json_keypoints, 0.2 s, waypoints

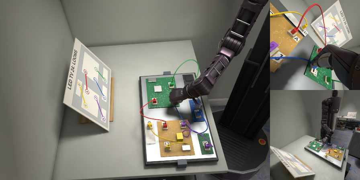R 384 -325 89, -19 -12 -97, 46 -89 2, 0, tips 12 35 106, 14 46 106, 6 38 53, -8 36 47, -18 35 43. Base. Camera 1019 -71 1040, -50 -38 -78, -55 83 -6
{"arm": {"points": [406.6, -310.7, 206.2, 379.3, -316.1, 89.1, 388.5, -333.8, 89.4], "thumb": [12.3, 35.1, 105.7], "index": [13.6, 45.8, 106.2], "middle": [5.6, 38.0, 52.8], "ring": [-8.4, 36.1, 47.0], "little": [-18.3, 35.3, 42.8]}, "base": [0.0, 0.0, 0.000]}

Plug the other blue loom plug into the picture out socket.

{"arm": {"points": [395.2, -310.6, 209.3, 376.0, -310.9, 90.4, 384.7, -329.5, 90.8], "thumb": [14.3, 57.8, 96.6], "index": [17.6, 23.6, 96.3], "middle": [5.6, 38.1, 52.5], "ring": [-8.6, 36.0, 46.9], "little": [-17.7, 34.5, 42.7]}, "base": [0.2, -0.3, 0.000]}
